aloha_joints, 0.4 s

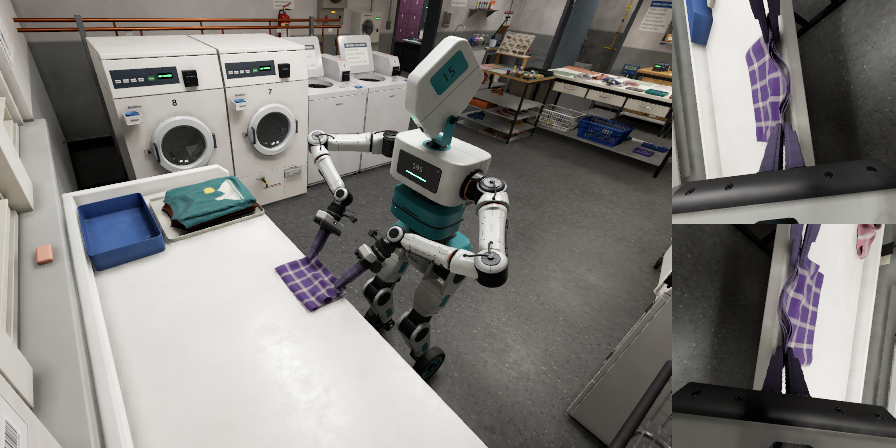R joints 87 42 -113 120 -157 57 10, 531 -95 875, 70 25 -68, 70 0 72, 6. L joints 74 41 -97 120 -157 64 1, 530 81 877, 70 -24 -68, -70 -1 -72, 5. Torso joints 353. Base. Camera 1084 754 1731, -50 -65 -57, -81 58 6
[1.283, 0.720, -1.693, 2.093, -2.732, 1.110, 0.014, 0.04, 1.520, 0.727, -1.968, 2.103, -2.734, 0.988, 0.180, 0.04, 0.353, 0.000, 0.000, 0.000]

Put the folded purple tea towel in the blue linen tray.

[1.288, 0.716, -1.720, 2.097, -2.751, 1.108, 0.040, 0.00, 1.508, 0.733, -1.973, 2.109, -2.753, 0.984, 0.183, 0.00, 0.352, 0.000, 0.000, 0.000]
